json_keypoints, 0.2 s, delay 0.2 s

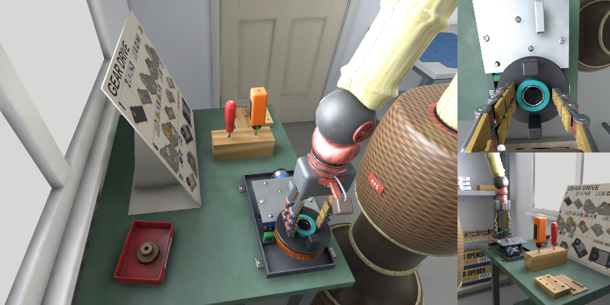R 451 103 102, 0 0 -100, -100 6 0, 59. Base. Camera 685 394 617, -15 -71 -69, -98 19 2
{"arm": {"points": [451.3, 102.7, 222.2, 490.7, 100.6, 102.3, 412.1, 105.6, 102.2]}, "base": [0.0, 0.0, 0.000]}

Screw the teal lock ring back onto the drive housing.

{"arm": {"points": [450.9, 102.6, 237.9, 479.8, 101.1, 117.9, 422.1, 104.8, 117.9]}, "base": [-0.1, 0.0, 0.000]}
